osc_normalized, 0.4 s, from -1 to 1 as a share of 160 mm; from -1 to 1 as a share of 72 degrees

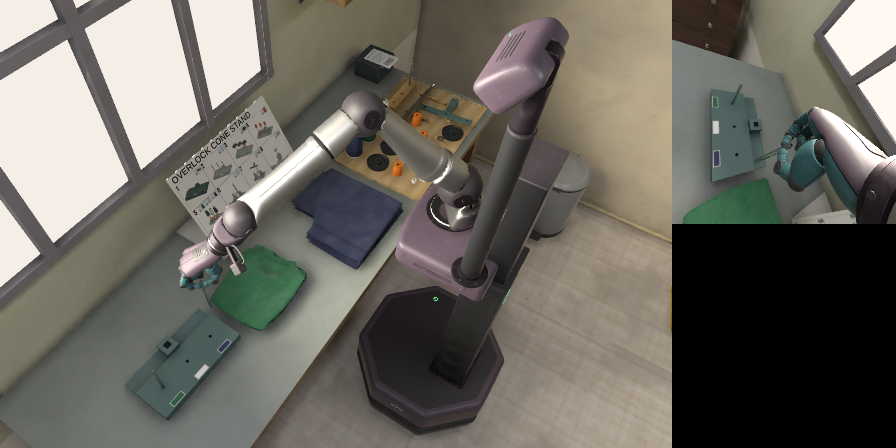R 463 550 221, 3 5 -100, 63 77 6, 0, tips 18 36 106, 19 54 108, 7 45 63, -10 43 55, -22 42 51. Base. Camera -175 949 1363, 33 -51 -79, -84 -55 1

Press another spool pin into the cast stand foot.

[-0.019, 0.507, -0.229, 0.006, -0.002, 0.071, 1.00, 0.000, 0.000, 0.000, 0.000, 0.000, 0.000, 0.000, 0.000, 0.000, 0.000, 0.000, 0.000, 0.000, 0.000, 0.000, 0.000, 0.000, 0.000]
